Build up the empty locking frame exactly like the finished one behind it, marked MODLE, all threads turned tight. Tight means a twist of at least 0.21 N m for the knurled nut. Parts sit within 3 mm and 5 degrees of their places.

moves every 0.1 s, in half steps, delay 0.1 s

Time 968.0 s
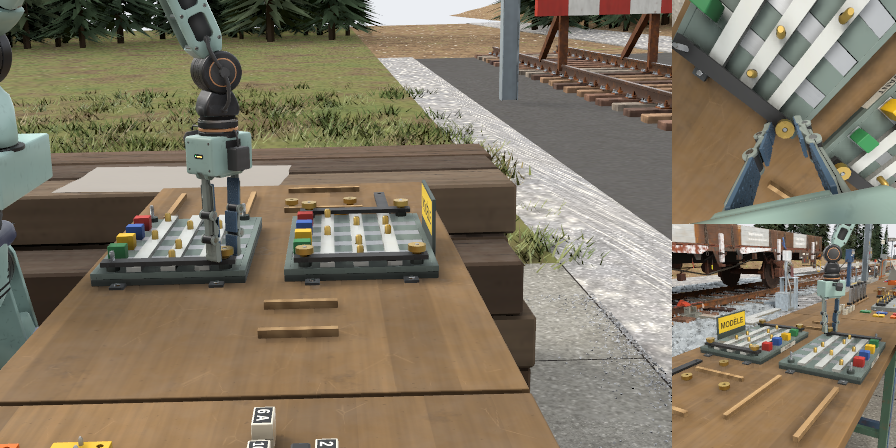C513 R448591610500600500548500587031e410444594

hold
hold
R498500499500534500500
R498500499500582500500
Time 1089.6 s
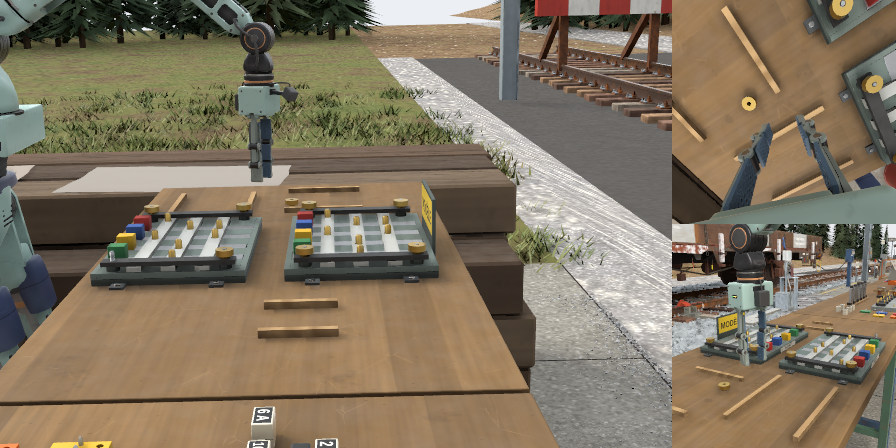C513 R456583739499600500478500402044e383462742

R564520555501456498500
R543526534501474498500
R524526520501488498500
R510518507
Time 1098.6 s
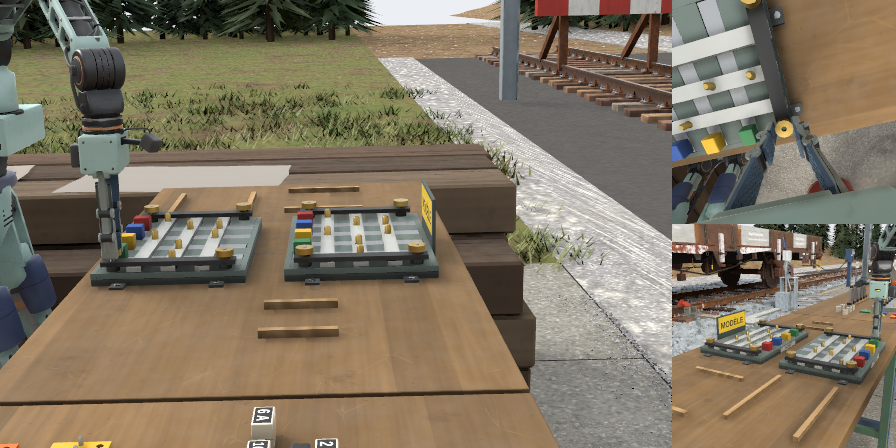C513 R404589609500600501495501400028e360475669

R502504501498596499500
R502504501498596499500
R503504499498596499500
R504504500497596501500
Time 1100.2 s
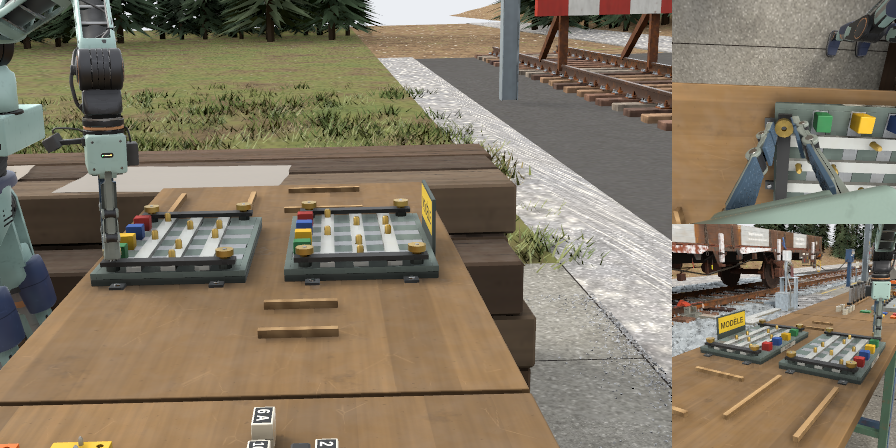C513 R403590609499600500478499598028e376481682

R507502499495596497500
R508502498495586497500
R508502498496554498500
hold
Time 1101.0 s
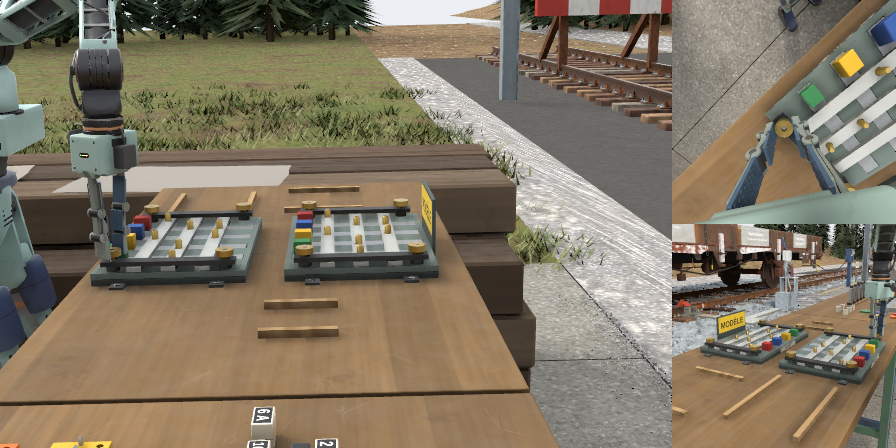C513 R403590609499600501546500589028e379484685

hold
hold
R503502499500500500510
R503502499500500500509
R500502500
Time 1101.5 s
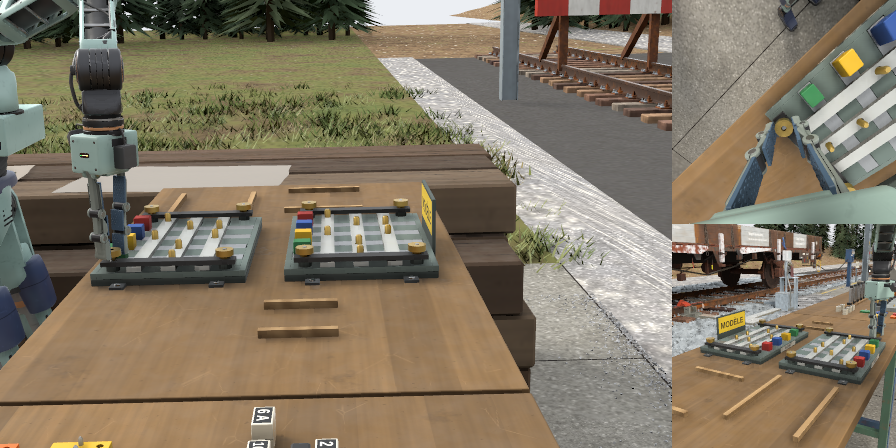C513 R403590609500600501546500589033e379484685

hold
R500500500498476499500
R503500499498430499500
R503500499502394501500
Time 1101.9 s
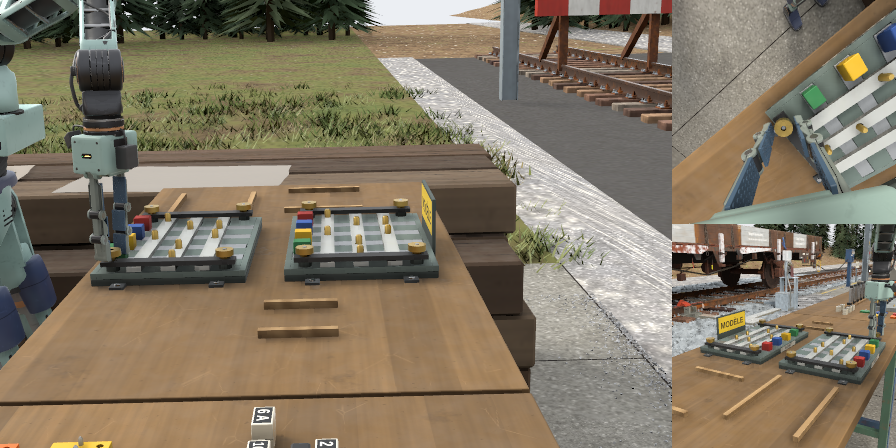C513 R403591609500600500533500594037e379484685

R504500497502380501500
R501502498502380501500
R499502502502380501500
R500500500502380501500
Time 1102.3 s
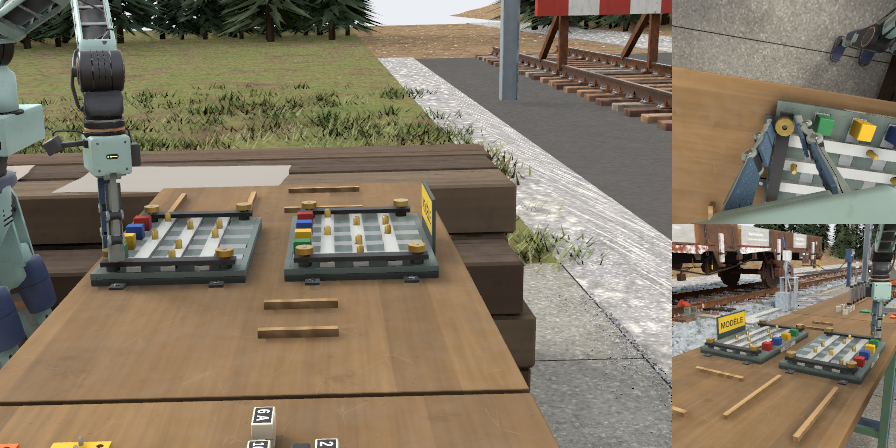C513 R404591609500600500449500586037e375481681

R500500500502380501500
R500500500502382501500
R497500501502378501500
R497502501502380501500
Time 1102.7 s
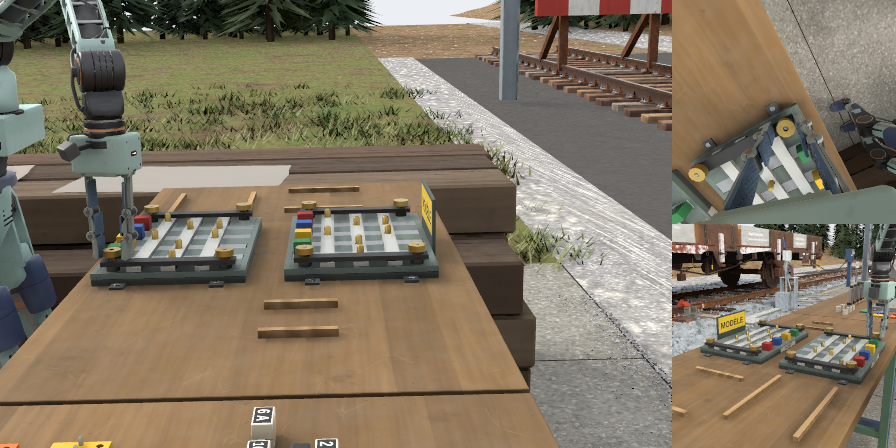C513 R404590609500600500401500514037e370478677

R500502500502380501500
R500500500502380501500
R500500500502380501500
R497502501502380501500
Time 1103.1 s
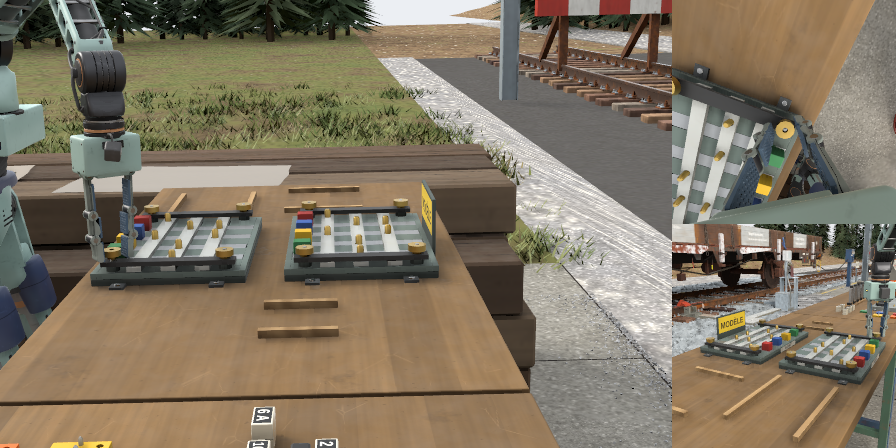C513 R404590609500600500428500431037e365476673

R500502500502380501500
R500502500502378501500
R500500500502380501500
R499500502502384501500
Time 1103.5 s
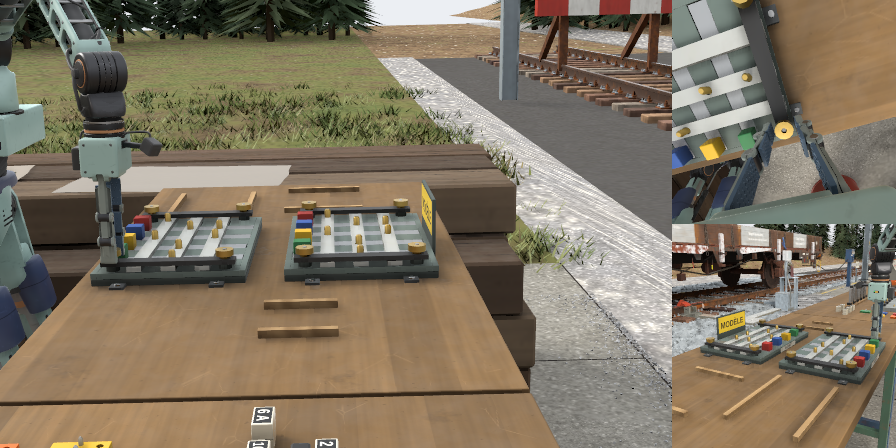C513 R404590609500600500510500400037e359475669

R499500502502382501500
R499502502502378501500
R500502500502380501500
R500502500502380501500
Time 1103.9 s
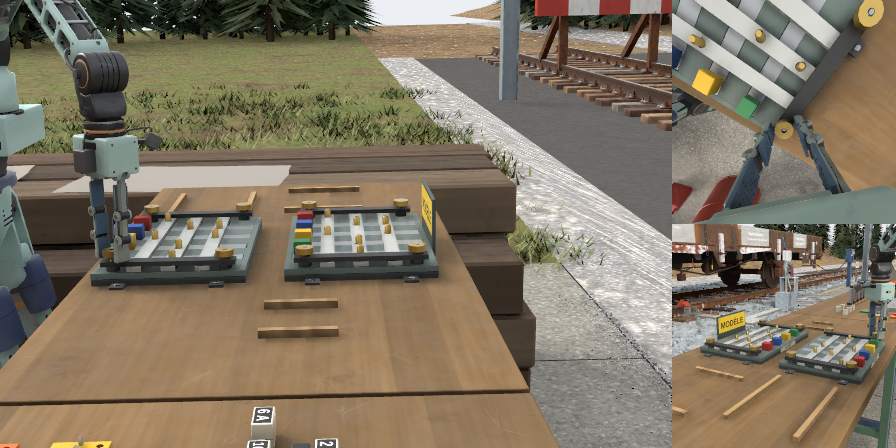C513 R404590609500600500584500445037e354475665

R500502500503380499500
R499502502503402499482
R500500500502450501500
hold
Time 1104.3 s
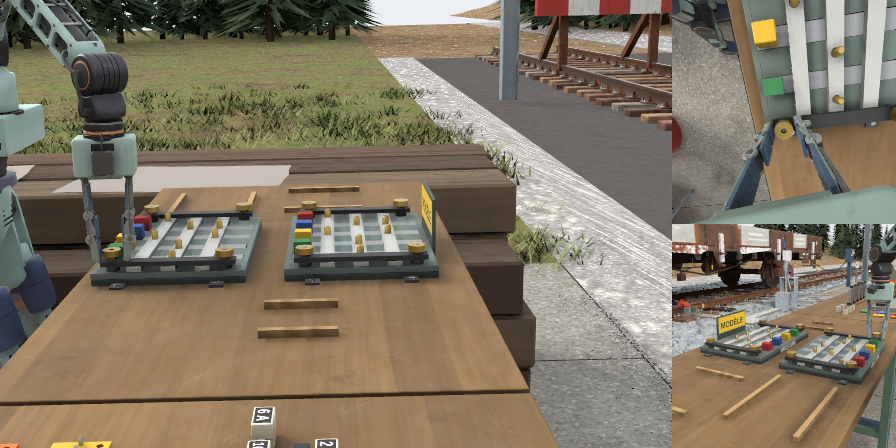C513 R404590609500600500598500518031e349477661

R503500499500498500500
hold
hold
R503500499498524499500
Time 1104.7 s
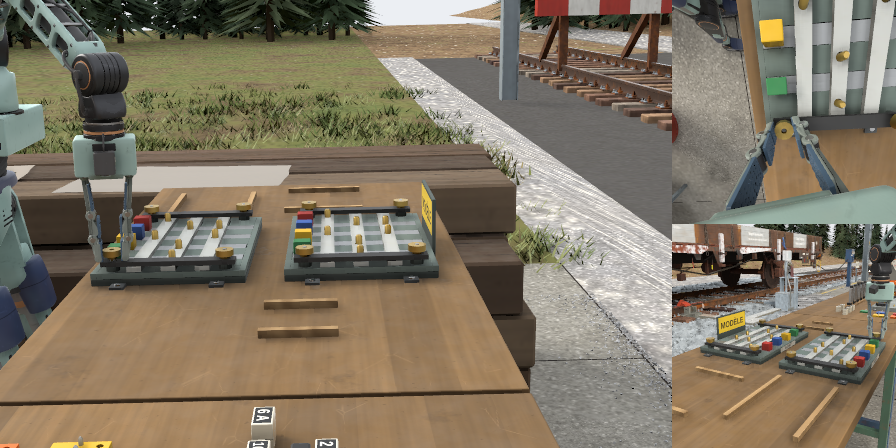C513 R404590609500600500598500520028e348478661

R503498499498570499500
R503498499498608499500
R503498499498620499500
R501498498497622501500
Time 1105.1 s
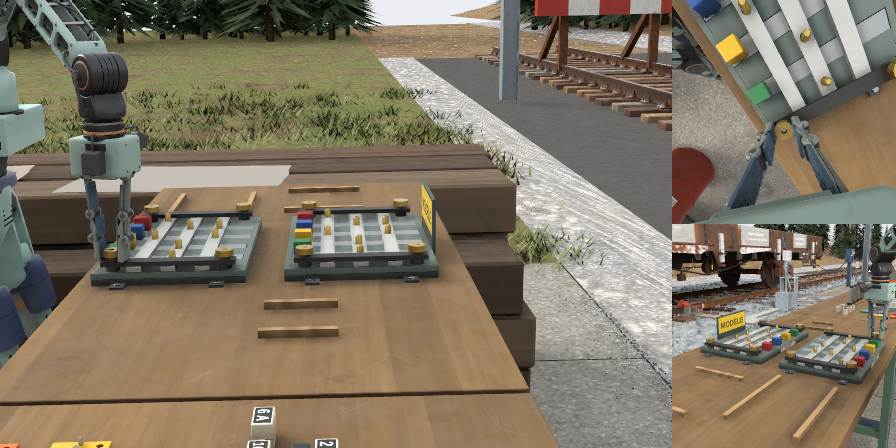C513 R404591609500600501594500465028e351477662

R501496498497620501500
R501496498496620500500
R501496498496620500500
R500496500497620501500
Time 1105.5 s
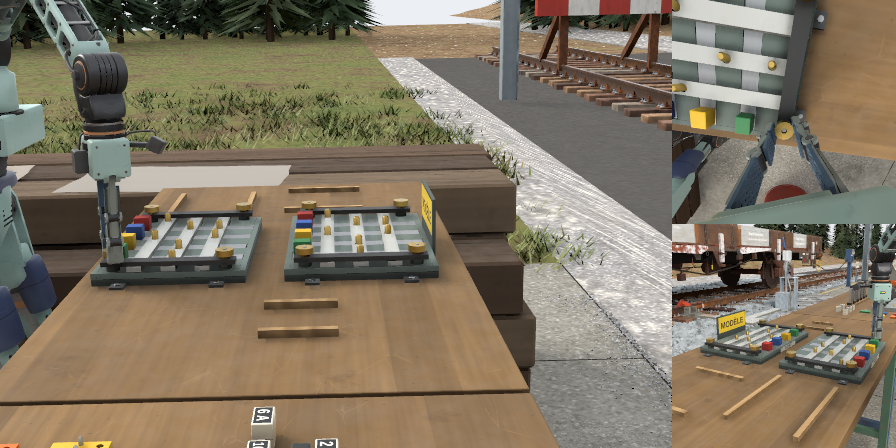C513 R404591609500600500531500405028e357476667

R500496500498620499500
R500494500496622498500
R502494501497620501500
R502494501497620501500
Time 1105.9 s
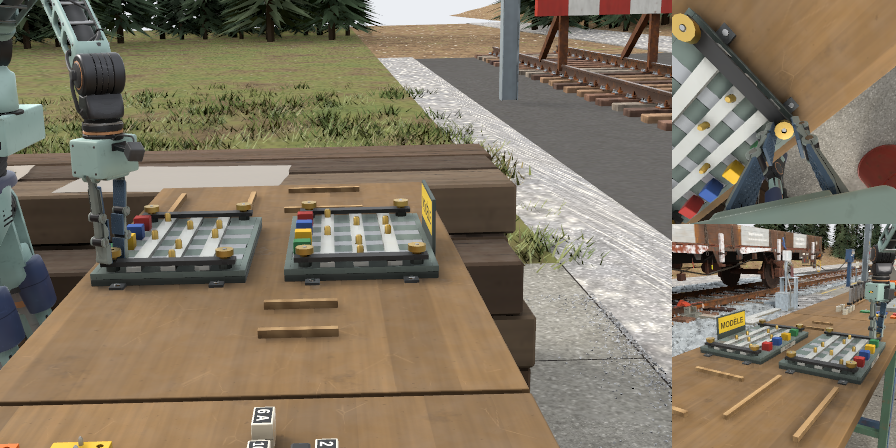C513 R404591609500600501445501417028e362476671

R502494501497618501500
R502492501496620500500e530504528
R504492502496622500500e532506529
R504492500496618500500e528508524
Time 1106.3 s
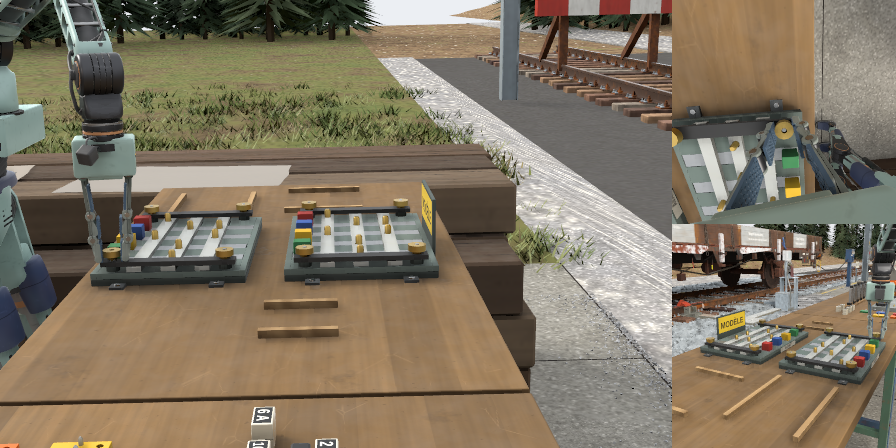C513 R403591609500600501400500491028e368477675

R504492500498620499500e526510523
R506492501498620499500e524510522
R506490501496618498500
R507490499496620498500
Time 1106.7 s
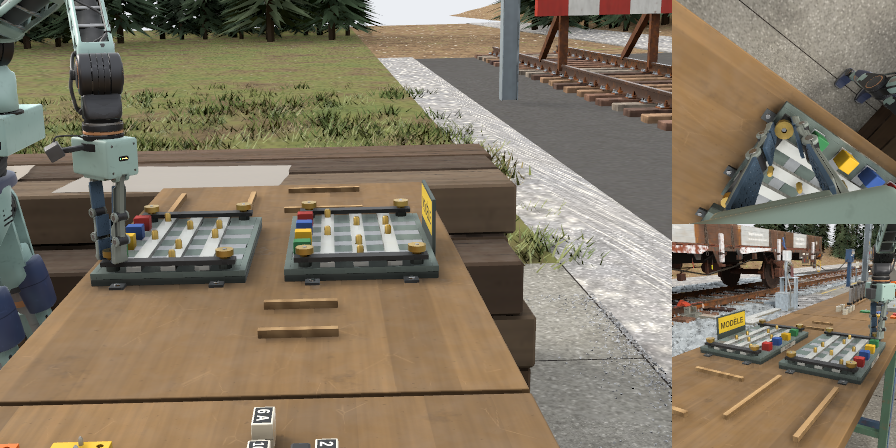C513 R403592609500600501430499572028e373480679

R507490499496622498500
R509490500496620498500
R509490500496620498500
R510490499496598498500
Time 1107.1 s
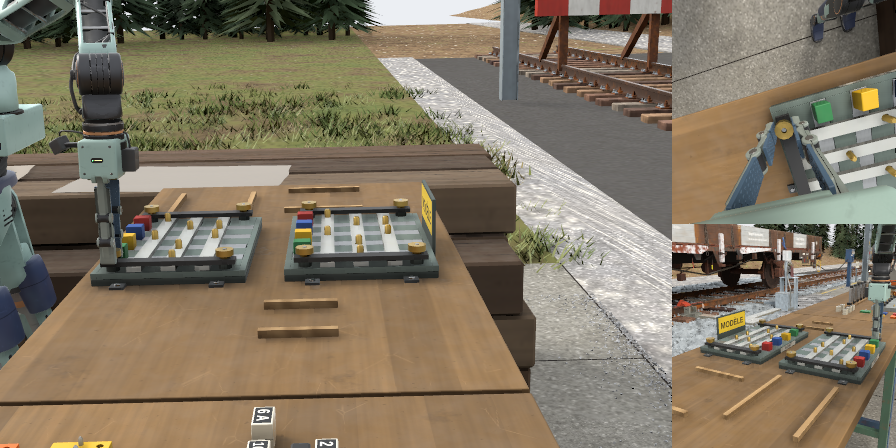C513 R403592609499600501513499599028e377483683

R510490499496550498500
R510490499496514498500
hold
hold
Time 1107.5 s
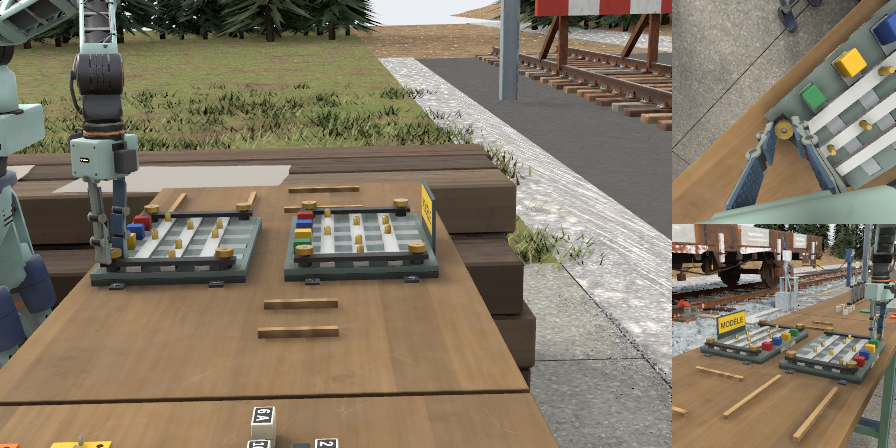C513 R403592609499600501546499589028e379485684

R500500500500500500500
hold
hold
hold
R500500500500500500500
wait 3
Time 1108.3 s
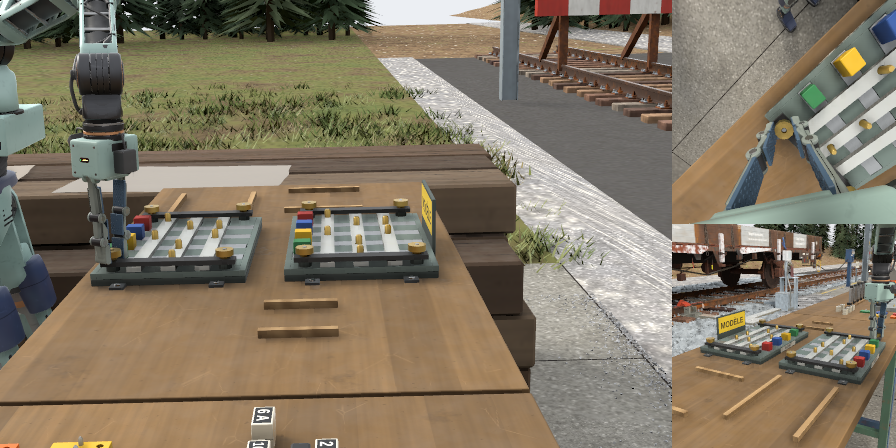C513 R403592609499600501546499589028e379485684

R500500500500500500500
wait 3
R500500500500500500510
R500500500500500500509
hold
hold
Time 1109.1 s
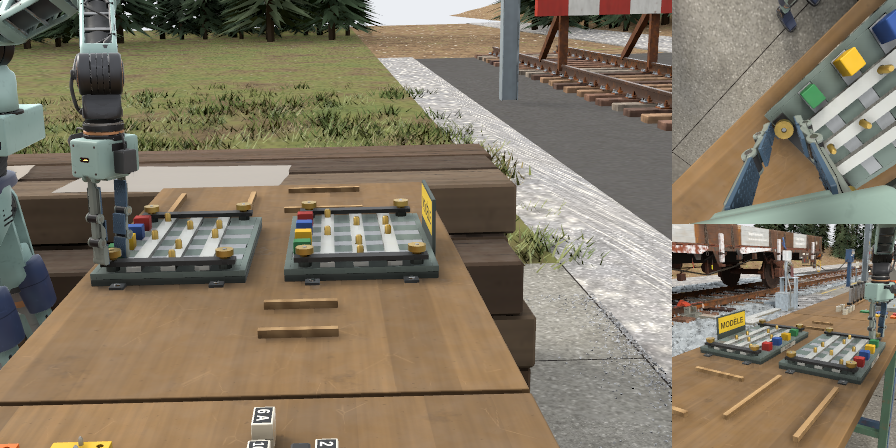C513 R403592609499600501546499589037e379485684

R500500500500496500500
R503498499498456499500e484478491
R505492498498410499500
R503492499500386500500
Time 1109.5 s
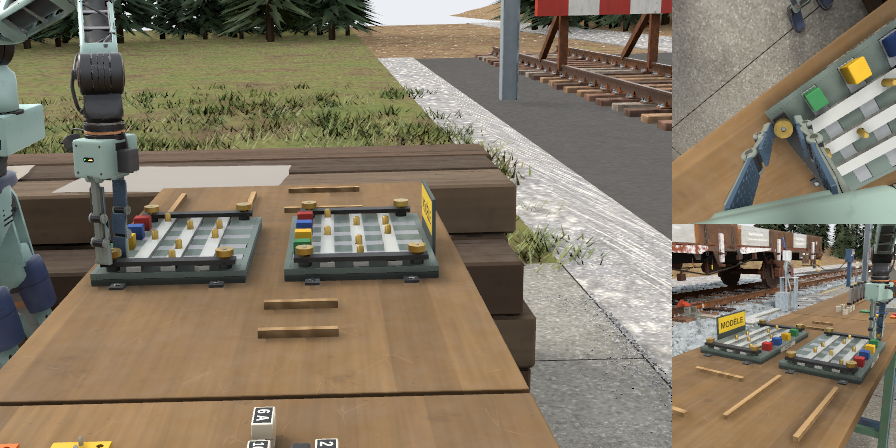C513 R404592609500600500525500597037e378484683

R502498501502380501500
R500500500502380501500
R498500499502378501500
R498502499502380501500
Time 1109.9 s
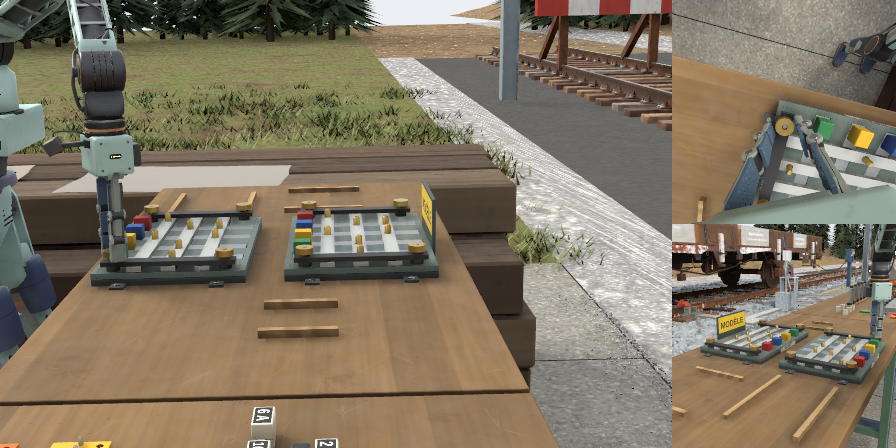C513 R404591609500600500441500581037e373479680

R500500500502380501500
R500500500502380501500
R499502502502382501500
R498502499502380501500
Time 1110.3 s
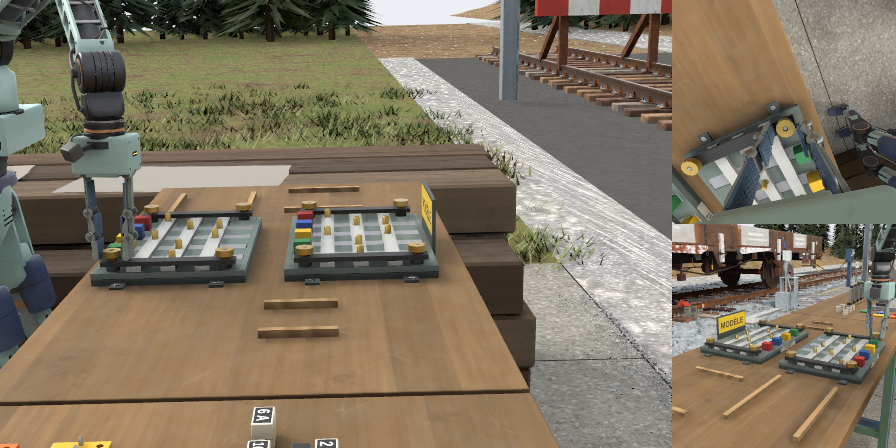C513 R404591609500600500400500504037e368477676

R498500499504380502500
R500500500502382501500
R499502502502380501500
R499502502502382501500
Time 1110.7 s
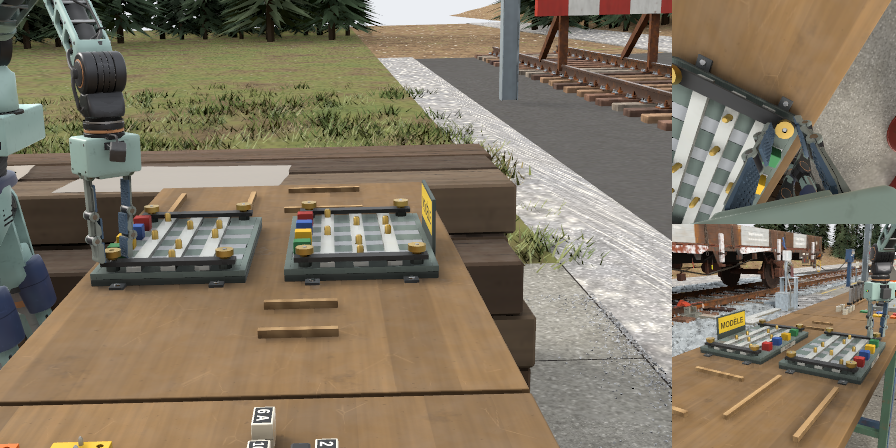C513 R404591609500600500435500424037e363476671

R500500500502384501500
R500502500502382501500
R499502502502378501500
R499502502502380501500
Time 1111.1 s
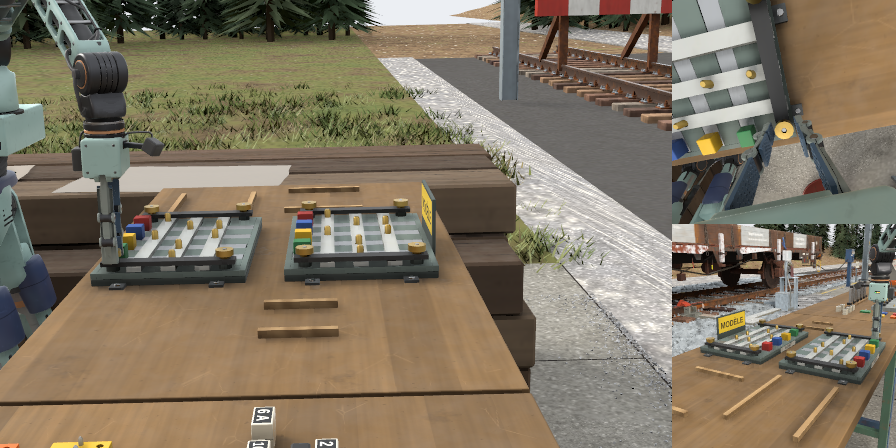C513 R404591609500600500518500402037e357475667

R500500500502380501500
R500502500502382501500
R500502500504382500500
R499502502504380500500
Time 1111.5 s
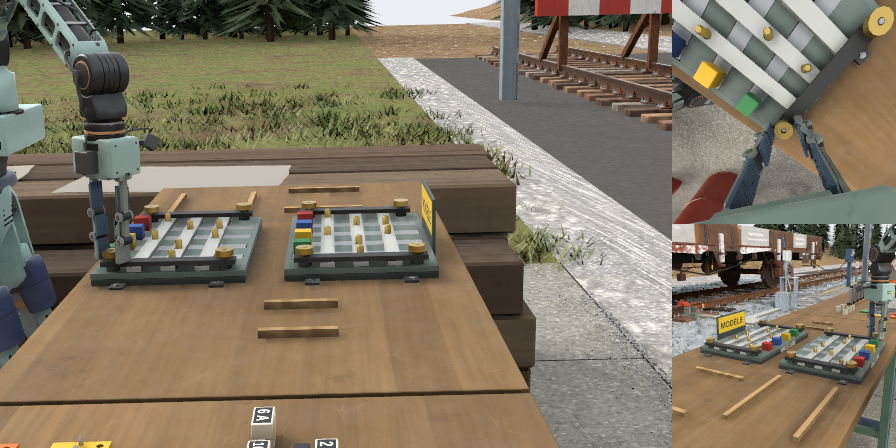C513 R404591609500600500588500452037e352476663

R499502502502384501483
R499502502500420500500
R499502502500466500500
hold
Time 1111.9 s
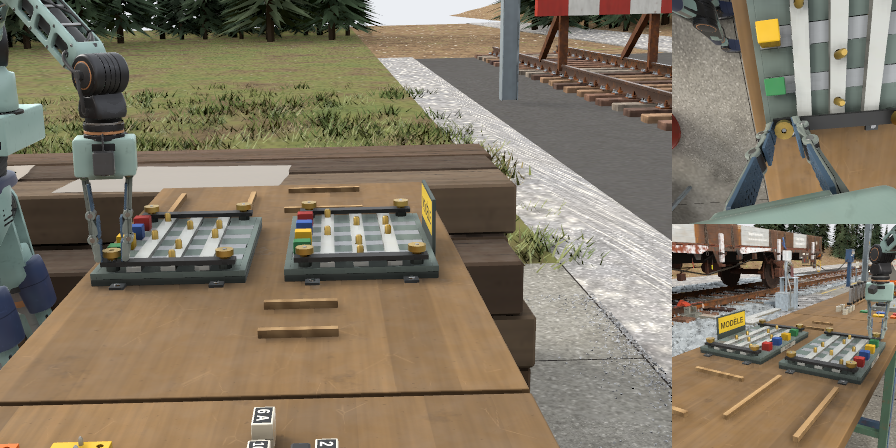C513 R404590609500600500598500519029e347478660

hold
hold
R502502501500504500500
R502502501500540500500
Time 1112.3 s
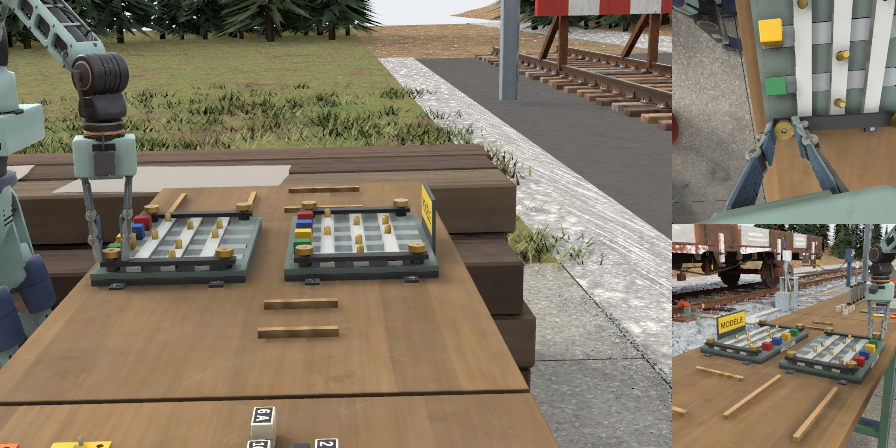C513 R404590609500600500598500520028e347478660

R501500498500588500500
R501500498498614499500
R501500498497620501500
R501500498497620501500
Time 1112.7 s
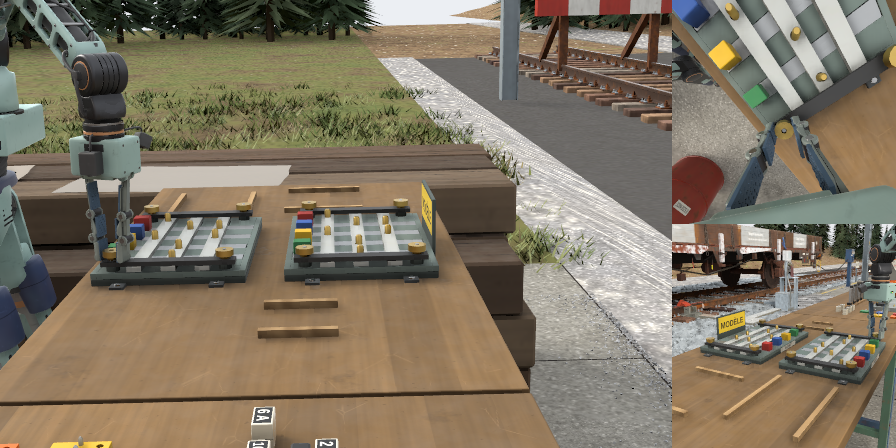C513 R404591609500600500590500457028e350477662

R500500500497622501500
R500498500497618501500
R500498500497618501500
R500498500497622501500
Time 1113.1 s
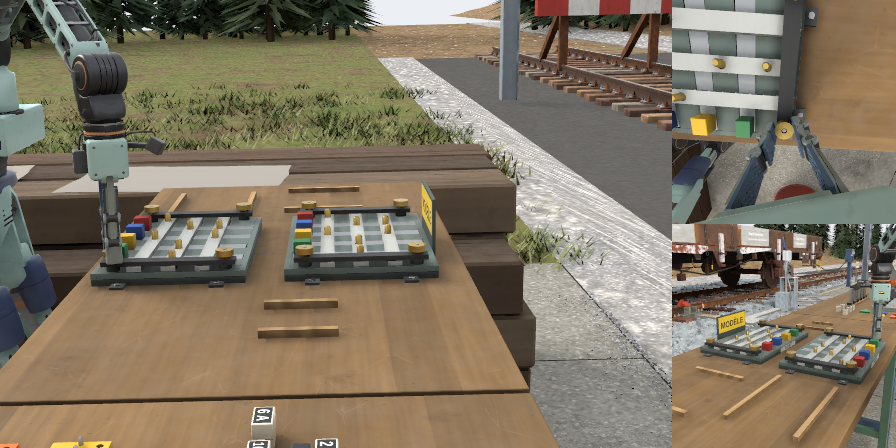C513 R404591609500600501523501403028e356476666

R500498500497622501500
R500496500496620500500
R500496500496618500500
R502496501497620501500
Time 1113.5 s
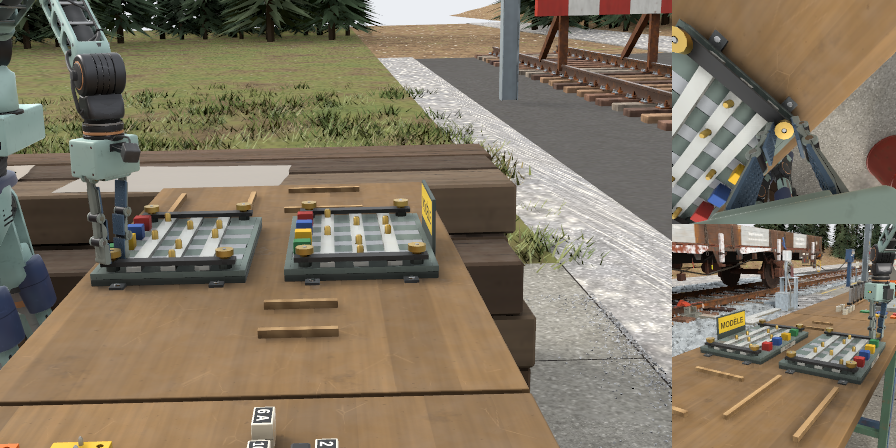C513 R404591609500600501437501422028e361476670

R502496501497618501500
R502496501497618501500
R504494502497618501500
R504494502498620499500
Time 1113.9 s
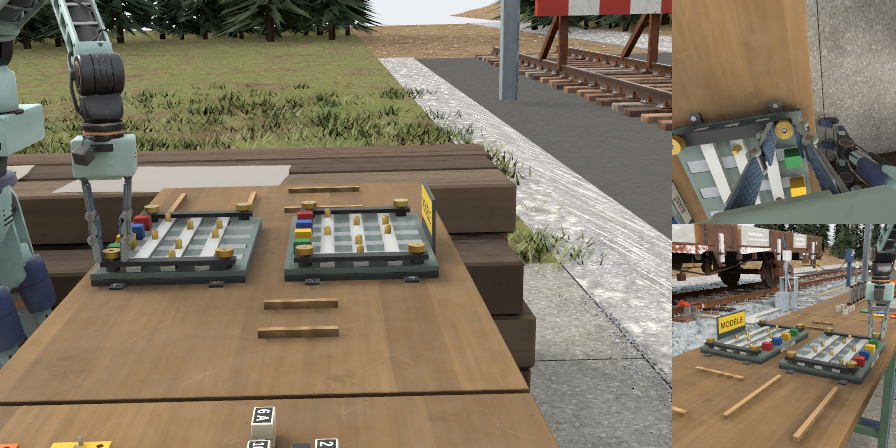C513 R403591609500600501400500500028e366477674

R504494500496620498500
R504494500496622498500
R506494501496620498500
R506492501496618498500
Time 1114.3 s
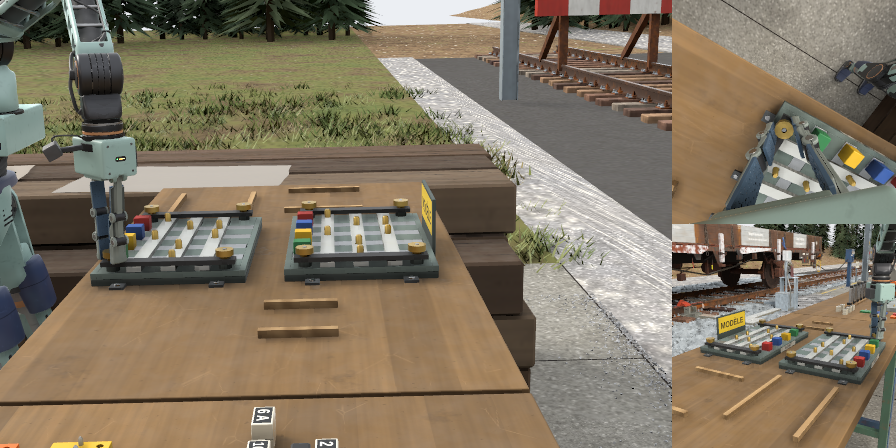C513 R403592609500600501438499578028e372479678

R507492499496618498500
R507492499496618498500
R507492499496618498500
R507492499496580498500
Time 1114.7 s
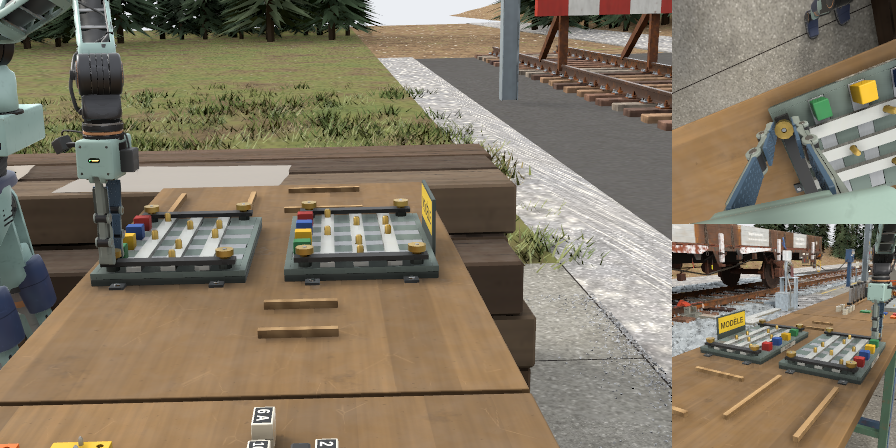C513 R403592609499600501522499598028e376482682

R508492498496532498500
hold
hold
R500500500500500500500
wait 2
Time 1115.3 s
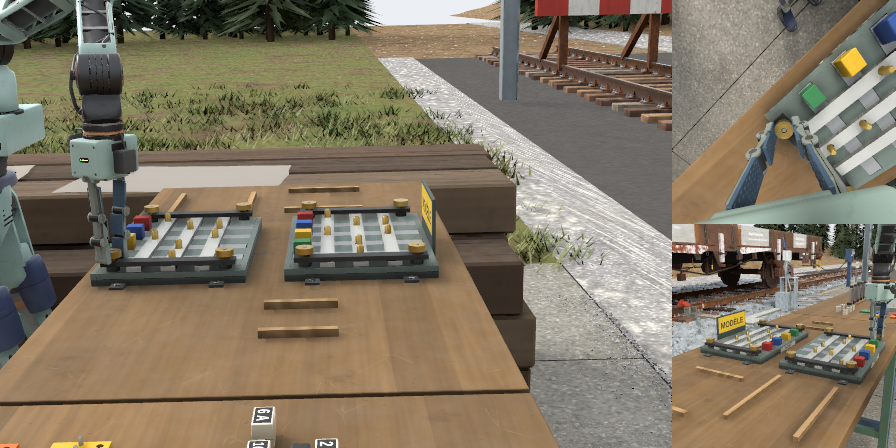C513 R403592609499600501546499589028e378484683

hold
R500500500500500500500
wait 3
R500500500500500500510
R500500500500500500509
hold
hold
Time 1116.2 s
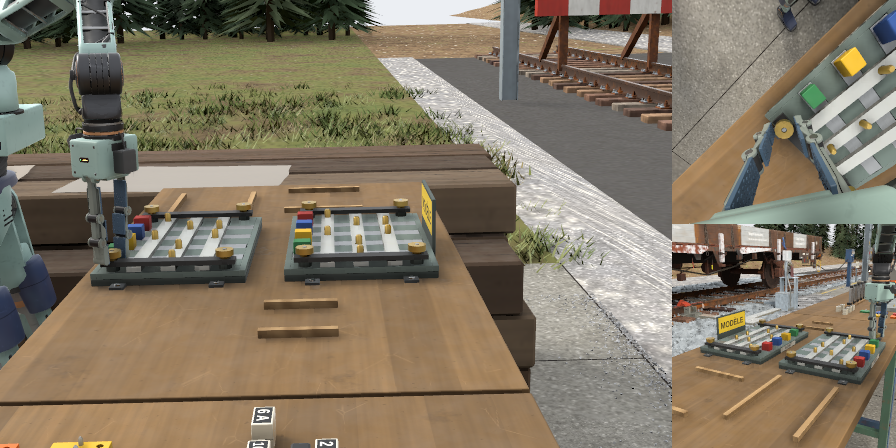C513 R403592609499600501546499589037e378484683

R500500500500494500500
R503498499498454499500
R505494498498412499500
R505494498500388500500
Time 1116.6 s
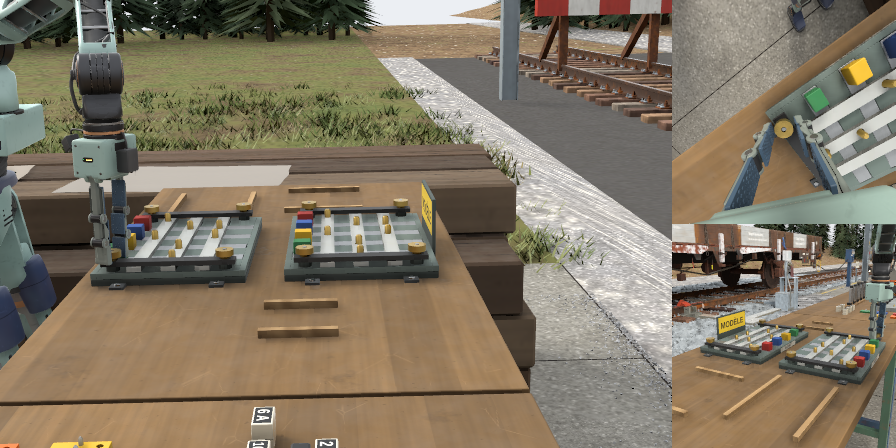C513 R403592609500600500525500597037e377483683

R503498499502382501500
R498500499502382501500
R497500501502378501500
R499500502502378501500
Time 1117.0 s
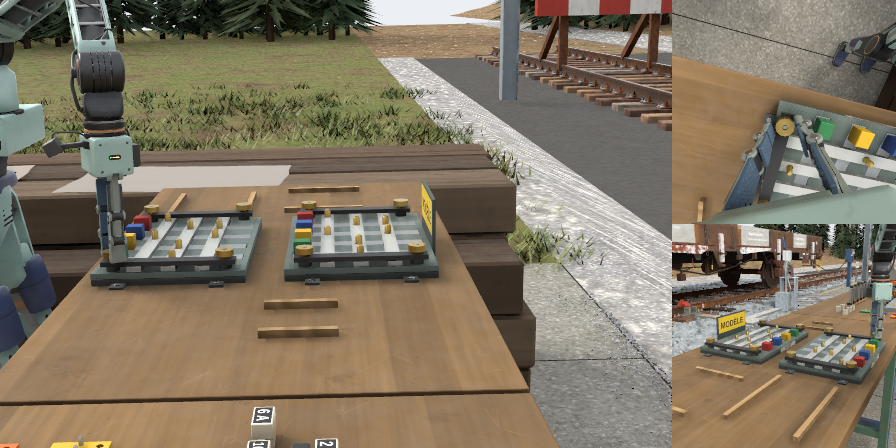C513 R404591609500600500441500580037e373479679

R500500500502382501500
R500502500502380501500
R498502499502382501500
R500500500502380501500
